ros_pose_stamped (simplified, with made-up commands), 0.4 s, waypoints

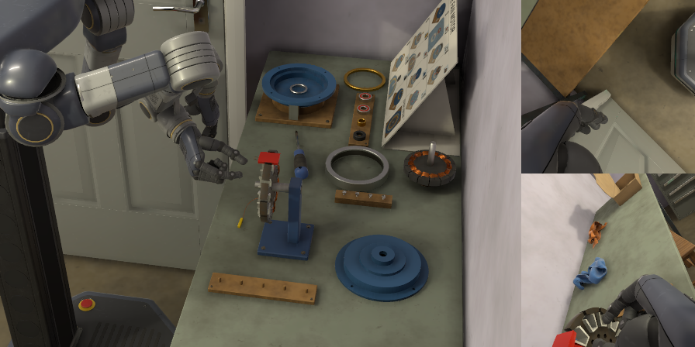R 431 -68 1004, 97 -2 -23, -8 -96 -25, 10, tips 15 29 124, 15 64 125, 6 44 74, -10 41 63, -22 40 57. L 188 423 742, -71 19 -68, -69 1 73, 96, tips 15 12 123, 21 -106 124, 4 -106 125, -12 -107 122, -28 -104 102. Base. Camera 718 -1451 2082, -14 78 -61, 99 17 0
right_pose: {position: {x: 0.4306, y: -0.0678, z: 1.0040}, orientation: {x: -0.776, y: 0.111, z: -0.617, w: 0.076}}
right_gripper: {position: 0.0100}
right_thumb: {thumb_x: 0.0149, thumb_y: 0.0292, thumb_z: 0.1241}
right_index: {index_x: 0.0154, index_y: 0.0644, index_z: 0.1250}
right_middle: {middle_x: 0.0062, middle_y: 0.0439, middle_z: 0.0739}
right_ring: {ring_x: -0.0099, ring_y: 0.0406, ring_z: 0.0632}
right_little: {little_x: -0.0218, little_y: 0.0398, little_z: 0.0569}
left_pose: {position: {x: 0.1880, y: 0.4233, z: 0.7423}, orientation: {x: 0.618, y: -0.675, z: -0.338, w: 0.217}}
left_gripper: {position: 0.0960}
left_thumb: {thumb_x: 0.0151, thumb_y: 0.0120, thumb_z: 0.1231}
left_index: {index_x: 0.0211, index_y: -0.1057, index_z: 0.1242}
left_middle: {middle_x: 0.0040, middle_y: -0.1062, middle_z: 0.1253}
left_ring: {ring_x: -0.0125, ring_y: -0.1069, ring_z: 0.1215}
left_little: {little_x: -0.0281, little_y: -0.1044, little_z: 0.1022}
base: {forward: 0.0000, left: 0.0000, turn_left: 0.000}

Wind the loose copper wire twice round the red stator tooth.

right_pose: {position: {x: 0.4273, y: -0.0673, z: 1.0034}, orientation: {x: -0.777, y: 0.112, z: -0.615, w: 0.076}}
right_gripper: {position: 0.0103}
right_thumb: {thumb_x: 0.0154, thumb_y: 0.0283, thumb_z: 0.1241}
right_index: {index_x: 0.0153, index_y: 0.0644, index_z: 0.1249}
right_middle: {middle_x: 0.0062, middle_y: 0.0438, middle_z: 0.0739}
right_ring: {ring_x: -0.0099, ring_y: 0.0406, ring_z: 0.0652}
right_little: {little_x: -0.0209, little_y: 0.0398, little_z: 0.0592}
left_pose: {position: {x: 0.1882, y: 0.4234, z: 0.7423}, orientation: {x: 0.618, y: -0.675, z: -0.338, w: 0.218}}
base: {forward: -0.0007, left: 0.0001, turn_left: 0.000}
